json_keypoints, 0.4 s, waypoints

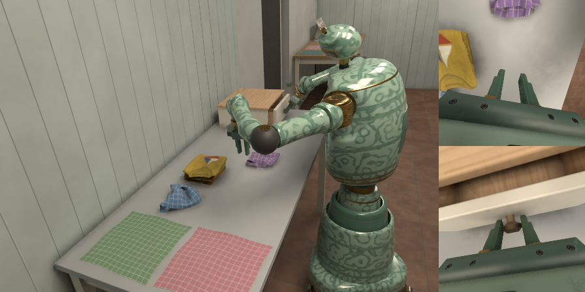R 467 -446 856, 59 1 -81, 1 -100 0, 34. L 453 262 932, -2 -8 -100, -98 20 0, 28. Base. Camera -48 1390 1558, 43 -79 -43, -90 -44 -9
{"right": {"points": [396.6, -446.8, 953.0, 466.5, -418.8, 855.8, 467.1, -472.6, 855.6]}, "left": {"points": [455.9, 272.0, 1051.1, 429.8, 266.8, 931.7, 477.1, 257.2, 931.5]}, "base": [0.0, 0.0, 0.000]}

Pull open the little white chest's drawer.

{"right": {"points": [299.4, -449.9, 954.0, 369.0, -438.8, 856.4, 369.3, -458.8, 856.4]}, "left": {"points": [454.2, 272.3, 1051.9, 428.4, 267.0, 932.4, 475.7, 257.4, 932.4]}, "base": [0.1, 0.0, 0.000]}
